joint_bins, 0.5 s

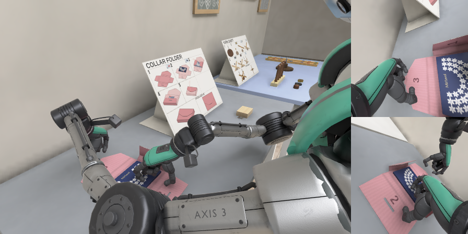R joints 42 12 -61 106 11 -75 38, 456 106 829, 10 5 -99, 86 49 11, 37, tips 15 12 113, 15 83 114, 6 44 74, -10 41 66, -22 39 60. L joints 65 25 -44 62 68 -73 -36, 640 149 862, -4 6 -100, -56 82 8, 28, tips 16 -17 108, 16 -76 108, 7 -44 74, -10 -40 66, -22 -39 59. Torso joints 236. Base. Camera 134 456 1289, 51 -73 -46, -81 -58 1

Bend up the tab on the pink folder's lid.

128 128 128 128 128 128 128 102 128 128 128 128 128 128 128 128 128 128 128 128 128 128 128 131 119 121 107 92 156 168 79 128 128 128 128 128 128 128 128 128 128 128 128 128 128 128 128 128 128 128
